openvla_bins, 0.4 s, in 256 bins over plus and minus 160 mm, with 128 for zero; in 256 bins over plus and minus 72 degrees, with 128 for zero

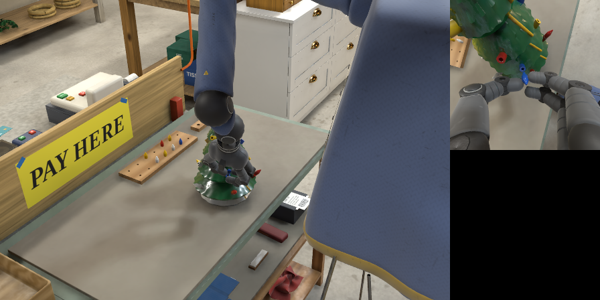R 8 74 1580, -1 49 87, 91 36 -19, 4, tips 0 -14 158, 15 14 160, -15 10 159. Base. Camera 1070, -3 -84 -54

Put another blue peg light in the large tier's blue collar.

128 130 138 128 128 128 4 128 128 128 128 128 128 128 128 128 128 128 128
